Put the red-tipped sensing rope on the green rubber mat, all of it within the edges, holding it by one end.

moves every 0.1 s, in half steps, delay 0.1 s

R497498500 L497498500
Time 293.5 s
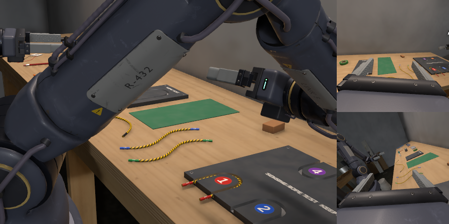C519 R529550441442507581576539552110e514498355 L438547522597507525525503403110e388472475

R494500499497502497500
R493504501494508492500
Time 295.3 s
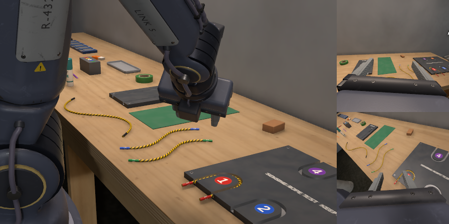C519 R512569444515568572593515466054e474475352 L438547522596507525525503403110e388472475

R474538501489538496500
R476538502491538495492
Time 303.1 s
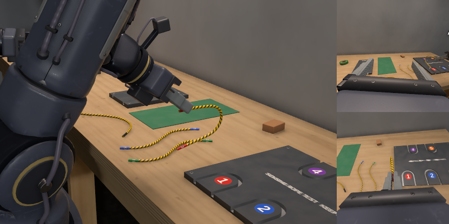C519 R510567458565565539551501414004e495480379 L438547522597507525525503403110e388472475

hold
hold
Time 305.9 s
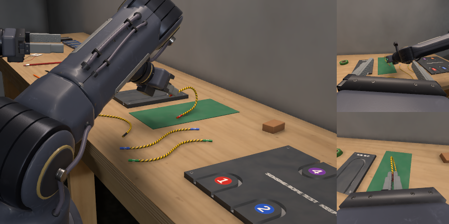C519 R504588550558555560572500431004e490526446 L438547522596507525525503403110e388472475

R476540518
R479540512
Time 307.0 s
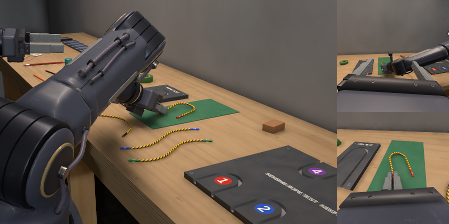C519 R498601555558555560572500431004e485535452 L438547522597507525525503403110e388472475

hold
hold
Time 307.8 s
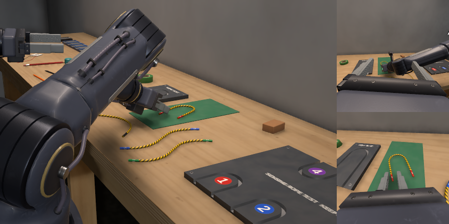C519 R498598554558554561572500431022e486532451 L438547522597507525525503403110e388472475

R515428459500500500540
R525422443500500500540
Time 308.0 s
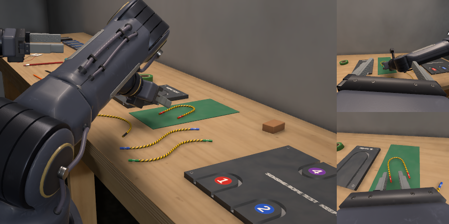C519 R499591550558554561572500431045e488526447 L438547522597507525525503403110e388472475

R533430433500500500540
R534444435500500500540
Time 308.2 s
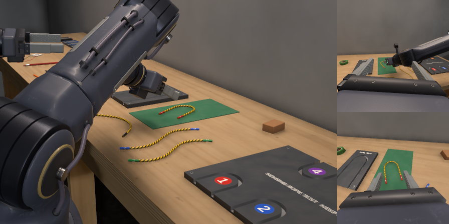C519 R502584544558554561573500431074e493519441 L438547522597507525525503403110e388472475

R531458443498500501536
R521472459
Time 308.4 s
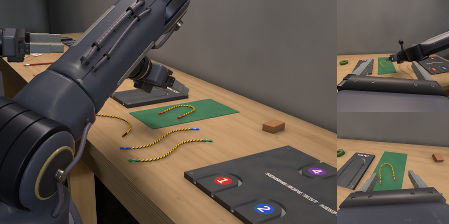C519 R506579538558554561573500431103e497513436 L438547522597507525525503403110e388472475

R510486478
R505494491
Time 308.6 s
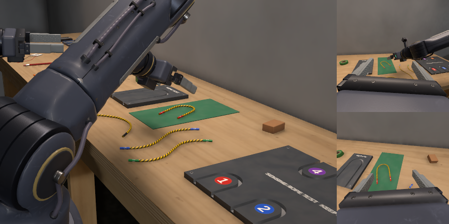C519 R507578535557555561573500431110e498511433 L438547522597507525525503403110e388472475

hold
hold
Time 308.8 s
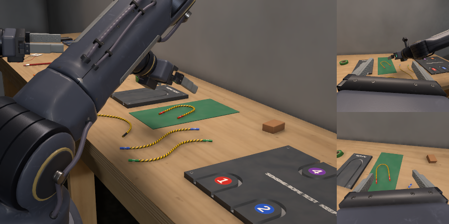C519 R507578535557555561573500431110e498511433 L438547522597507525525503403110e388472475

hold
hold
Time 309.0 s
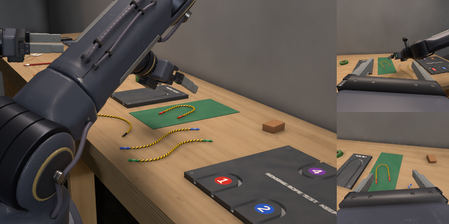C519 R507578535558555560573500431110e498511433 L438547522597507525525503403110e388472475

hold
hold
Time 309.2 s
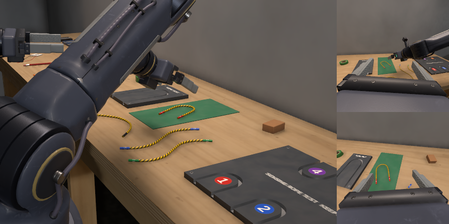C519 R507578535558555560573500431110e498511433 L438547522597507525525503403110e388472475

hold
hold
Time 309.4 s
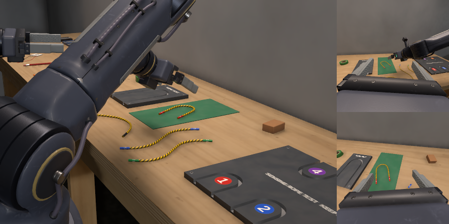C519 R507578535558555560573500431110e498511433 L438547522597507525525503403110e388472475

hold
hold
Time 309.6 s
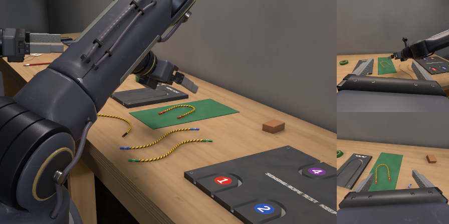C519 R507578535558555560573500431110e498511433 L438547522597507525525503403110e388472475

done
